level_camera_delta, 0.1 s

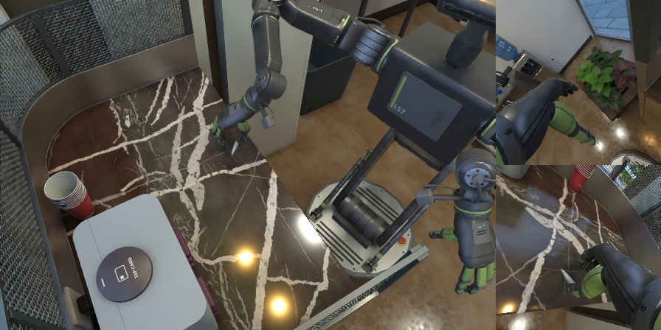R -49 830 634, 0 100 0, -99 0 -11, 40, tips 15 19 124, 21 74 126, 4 74 125, -12 75 122, -28 77 109. L 415 738 241, 0 100 2, -23 -2 97, 96, tips 15 13 123, 21 -106 124, 4 -106 125, -12 -107 121, -28 -104 102. Base. Camera 1822, -1 84 55, 100 1 0

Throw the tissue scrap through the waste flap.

R505514497500500500490t500504500i500494500m500495500r500495500l500495500 L500500500t500501500i500500500m500500500r500500500l500500500 B500500500
